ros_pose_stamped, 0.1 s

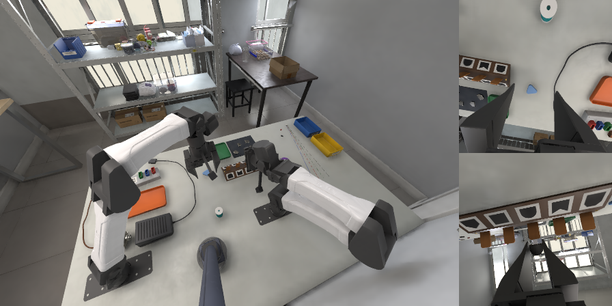R 287 -268 68, 87 0 -50, 0 100 -1, 24. L 259 -61 117, 3 -6 -100, 4 100 -6, 75. Camera -88 -28 641, 60 -23 -76, -36 -93 0
right_pose: {position: {x: 0.2865, y: -0.2676, z: 0.0681}, orientation: {x: -0.003, y: 0.865, z: -0.002, w: 0.501}}
right_gripper: {position: 0.0243}
left_pose: {position: {x: 0.2593, y: -0.0610, z: 0.1169}, orientation: {x: 0.018, y: 0.999, z: -0.029, w: 0.016}}
left_gripper: {position: 0.0750}

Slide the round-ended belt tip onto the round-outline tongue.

right_pose: {position: {x: 0.2870, y: -0.2674, z: 0.0637}, orientation: {x: -0.003, y: 0.865, z: -0.002, w: 0.501}}
right_gripper: {position: 0.0143}
